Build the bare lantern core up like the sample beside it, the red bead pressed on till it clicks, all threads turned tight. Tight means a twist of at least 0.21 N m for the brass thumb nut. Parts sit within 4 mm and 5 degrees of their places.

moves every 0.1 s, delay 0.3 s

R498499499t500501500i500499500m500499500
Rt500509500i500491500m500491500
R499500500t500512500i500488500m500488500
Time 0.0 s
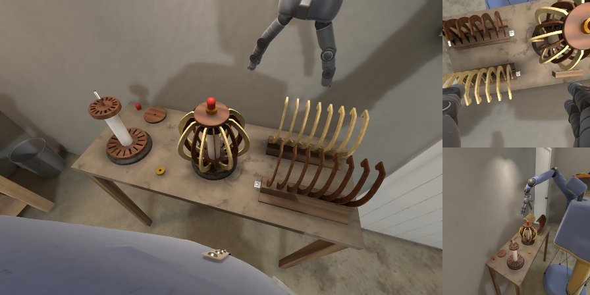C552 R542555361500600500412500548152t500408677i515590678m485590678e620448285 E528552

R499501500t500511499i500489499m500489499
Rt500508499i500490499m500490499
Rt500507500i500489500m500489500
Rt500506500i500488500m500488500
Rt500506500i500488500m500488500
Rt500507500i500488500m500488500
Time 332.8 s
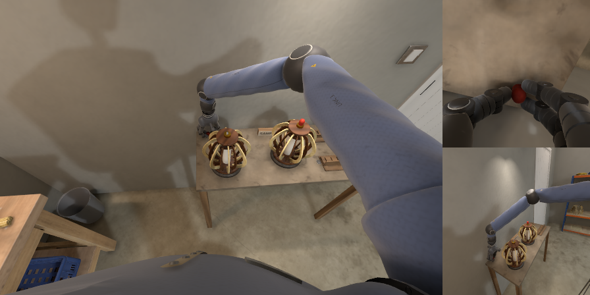C553 R481706441496599515404500472012t500483676i515517678m485518678e557563369 E508553

R500489497t500523489i500481493m500480492
R500486497t500519491i500484494m500483493
R500484497e501490501
R499487498
R499493498
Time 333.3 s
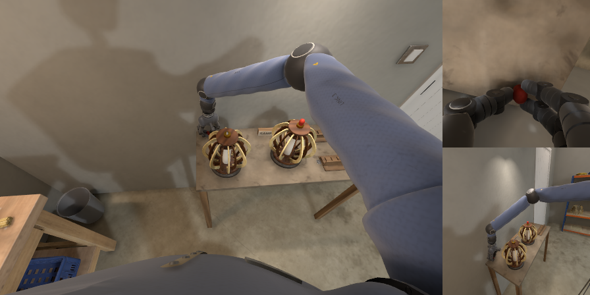C553 R481704440496599516404501472009t500485675i515517677m485516678e558562369 E508553

hold
hold
hold
R499496499
R499493498
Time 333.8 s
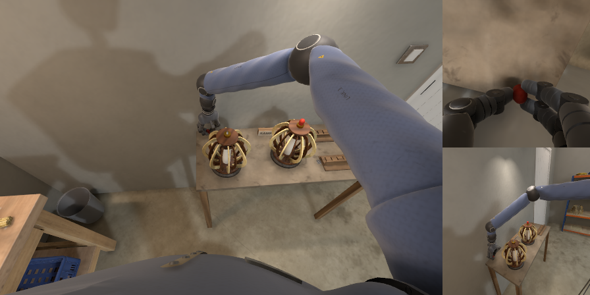C553 R482699440496599516404501472009t500485675i515517677m485517678e560558370 E508553

R500488496
R502483494500499500500
R505474489499498500500
R508467484499497500500e517475501
R511458479499495500500t500520491i500483493m500481492
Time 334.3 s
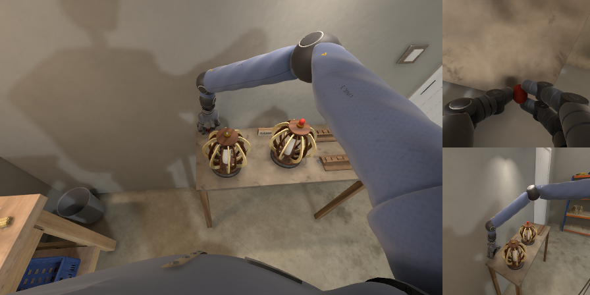C553 R482696439496599516404501471009t500485675i515517677m485517678e561556370 E508553

R512453475498494500500t500523489i500480492m500479491
R513450473497494499500t500526487i500478491m500477490
R514450472496494499500t500527486i500477490m500476489e524461494
R513451472496494499500
R514451472496493499500
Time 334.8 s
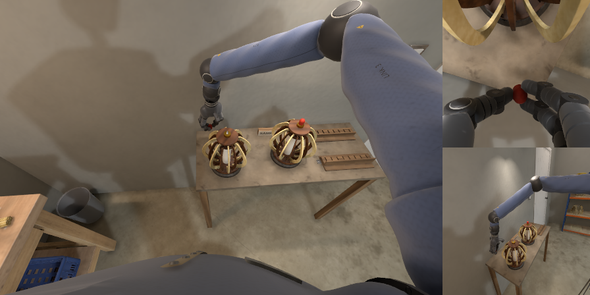C553 R487676429495599514407500464009t500485675i515517677m485516678e573541369 E508553

R514452470496493499500
R515453468496493499500e522465489
R516459463497493499500
R516464461498493499500
R516472462498494499500
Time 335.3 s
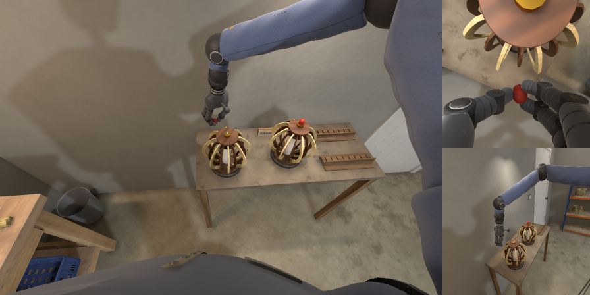C553 R495652414494599509412499453009t500485675i515517677m485516678e587521365 E508553

R514478468498495499500
R511487476498496499500
R508492484498497499500e511492494
R503496491
R500498496t500522489i500481492m500479491
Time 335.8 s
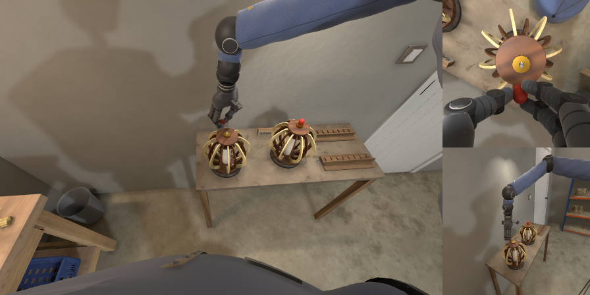C553 R503637397495600507417499444009t500485675i515517677m485516678e600507358 E508553

R499499499500500500500t500518492i500484494m500482493
R499499499
hold
hold
hold
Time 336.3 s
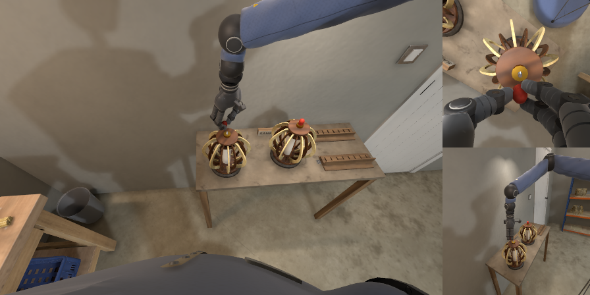C553 R505636393495600506418499443009t500485676i515517677m485516678e602505356 E508553

R502501494498500500500
R506503489497500501500
R507505489
R505504491
R502504494
R499503497
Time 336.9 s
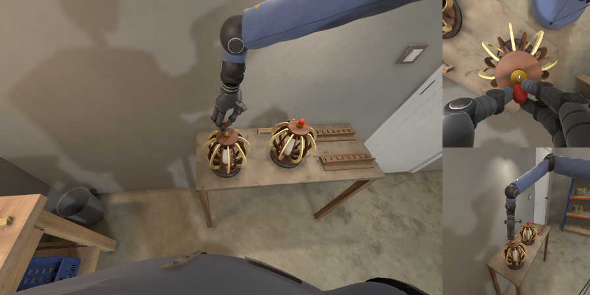C553 R506637391494600503418497443009t500485676i515517677m485516678e604506356 E508553

hold
hold
hold
hold
hold
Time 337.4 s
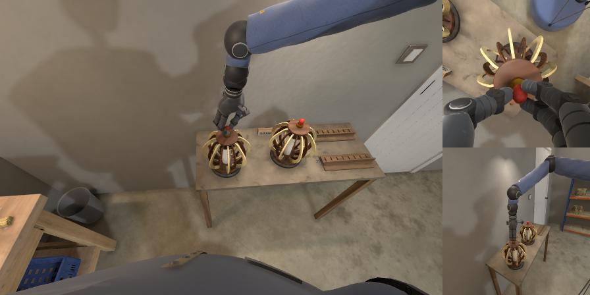C553 R508639389494600503418497443009t500485676i515517677m485516678e606507356 E508553

R499500498
R500501498
R499502499
hold
R498502500
R498502500
R498503500t500520491i500483493m500481492
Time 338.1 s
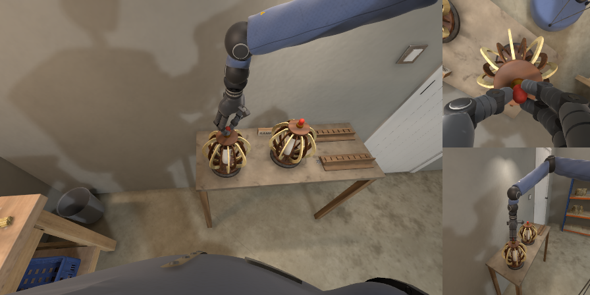C553 R508640389494600503418497443009t500485676i515517677m485516678e606508356 E508553

R498499500t500524488i500479491m500477490
hold
hold
Rm500478490
hold
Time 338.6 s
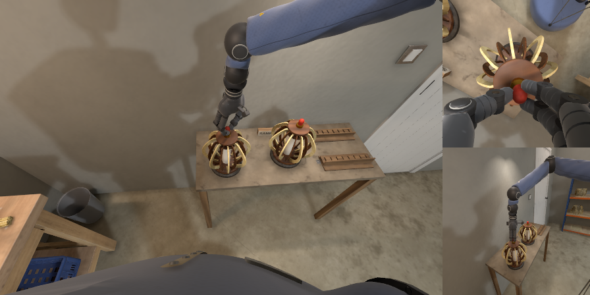C553 R508640390494600503418496443009t500485676i515516677m485516678e606508356 E508553

hold
R498498499t500519491i500483493m500481492
Rt500518492i500484494m500482493
R498497499
R499497497
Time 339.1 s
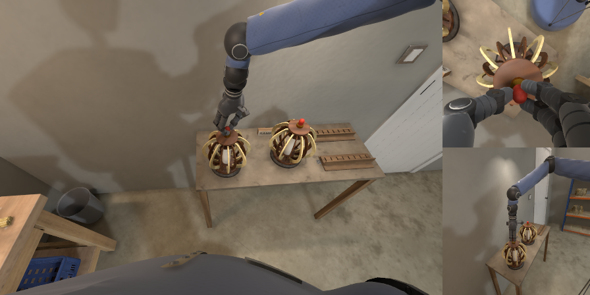C553 R508640389494600503418497443009t500485676i515516677m485516678e606508356 E508553

R500498497
R499500498
R498502500
R497503500
R498503500
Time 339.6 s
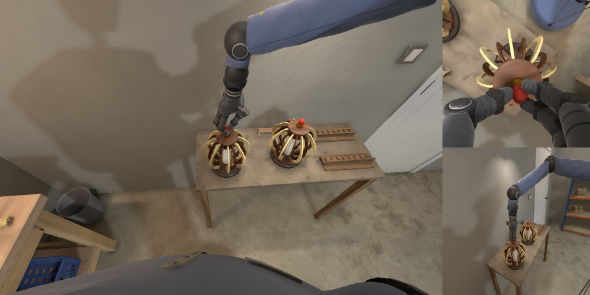C553 R508639389494600503418497443009t500485676i515516677m485516678e606508356 E508553

R499502499
R499502499
R499503498
R499503498
hold
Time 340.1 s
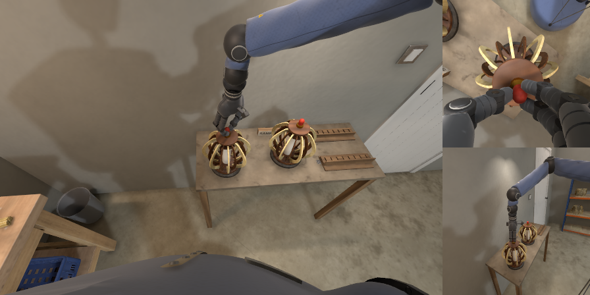C553 R507641389494600503418497443009t500485676i515516677m485516678e606509356 E508553

Rt500521490i500482492m500480491
Rt500524488i500479491m500477489
Rt500527486i500477490m500475488
R499501499
R499502499
R499504499
R499506499
R499507499
R499508499
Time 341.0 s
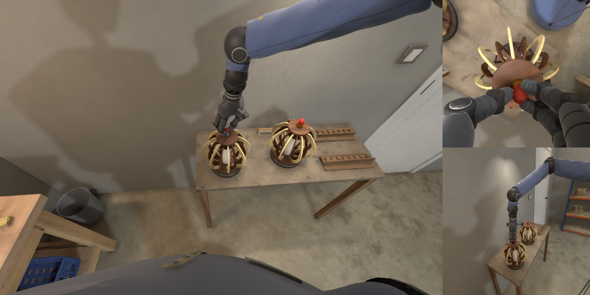C553 R507642389494600503418496443008t500485676i515516677m485516677e606510357 E508553

Rt500528485i500478491m500477490
R498508498
R498509498
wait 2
R498504498
R498501498
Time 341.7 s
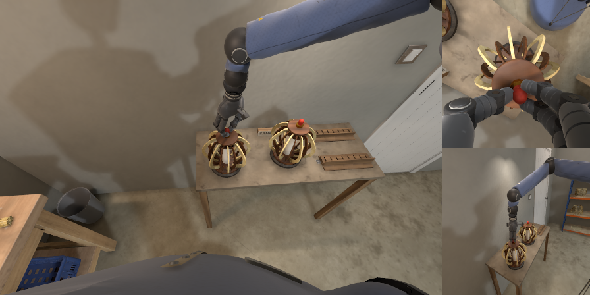C553 R507643390493600503418496443008t500486675i515516677m485516677e606511358 E508553

R498499498
hold
R498498498500500499500
hold
hold
Rt500521490i500483493m500482493
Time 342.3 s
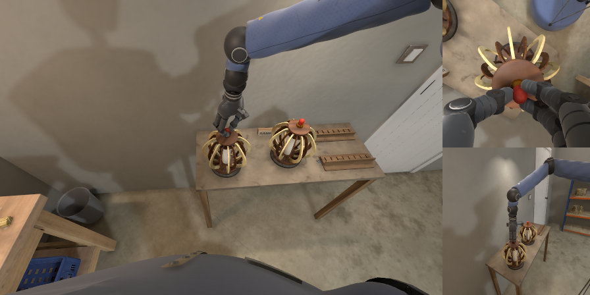C553 R507642389494600503418496443008t500485675i515516677m485516677e606511357 E508553

Rt500508497i500494498m500494498
Rt500499500i500501500m500501500
Rt500498500i500502500m500502500
Rt500497500i500503500m500503500
R499499499t500497500i500504500m500504500
Rt500490500i500510500m500510500
Rt500490500
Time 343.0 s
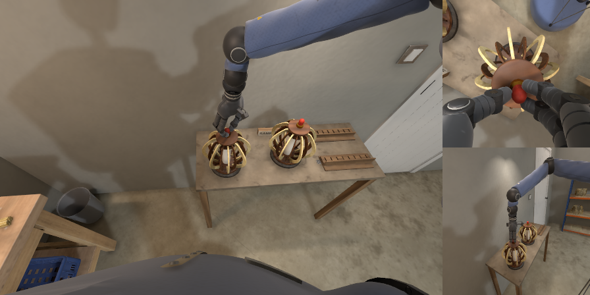C553 R507642389494600503418497443014t500482676i515518678m485518678e605510357 E508553

Rt500493500i500505500m500506500
hold
Rt500496500i500503500m500503500
hold
R499497499t500496500i500504500m500504500
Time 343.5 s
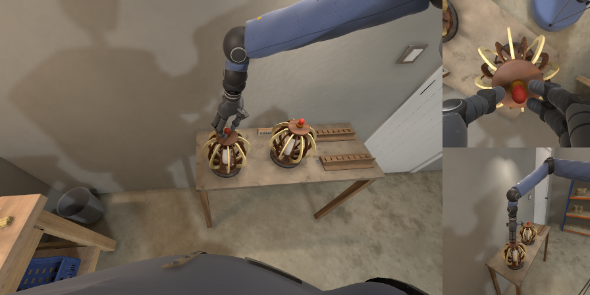C553 R507642389494600503418497443034t500471676i515528678m485528678e605510357 E508553

R499489499t500497500i500504500m500503500
R498479499e503486495
R498467496e503478492
R498459493m500501500e505475490
R498460486e507476489
R497468478
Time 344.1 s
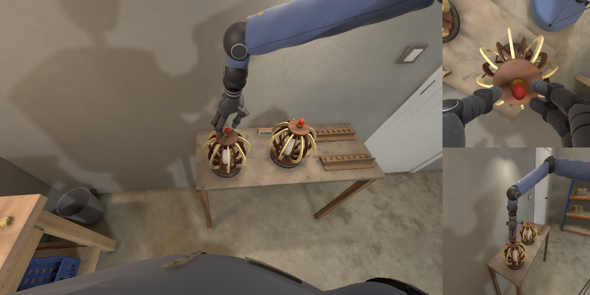C553 R507638389494600503418497443044t500466676i515533678m485532678e606507356 E508553

R497479467
R496487461
R497493465
R496496475e503497498
R497499487
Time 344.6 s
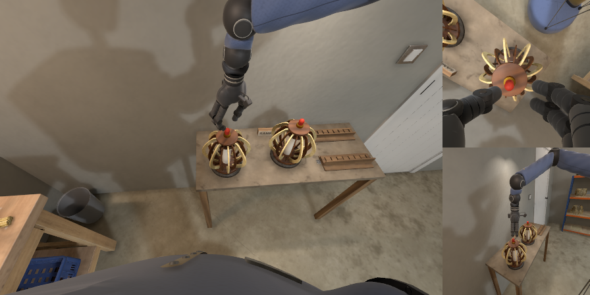C553 R507621380494600503418497443045t500466676i515533678m485533678e609496351 E508553

R498500495
hold
R499499499
hold
hold
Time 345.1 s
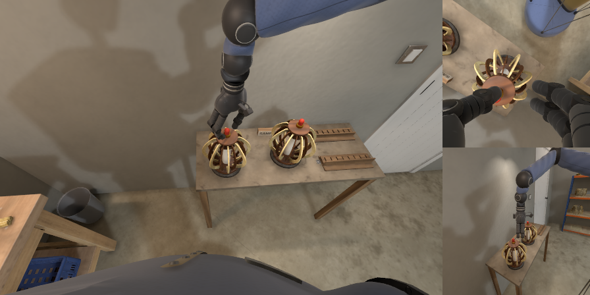C553 R506620370494600503418497443045t500466676i515533678m485533678e609494350 E508553

hold
hold
hold
hold
hold
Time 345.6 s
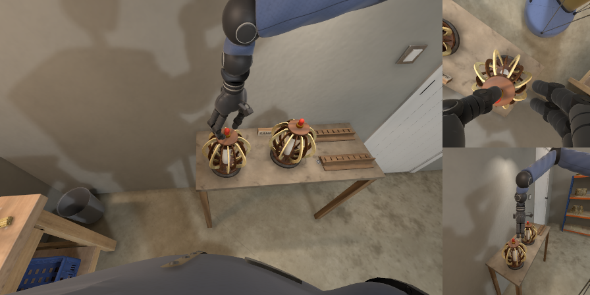C553 R506620369494600503418497443045t500466676i515533678m485533678e610494350 E508553

hold
hold
hold
hold
hold
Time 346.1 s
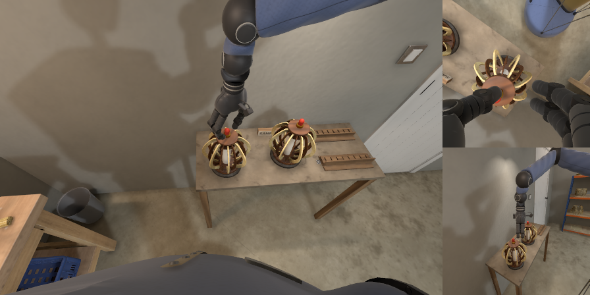C553 R506620369494600503418497443045t500466676i515533678m485533678e610494350 E508553

done
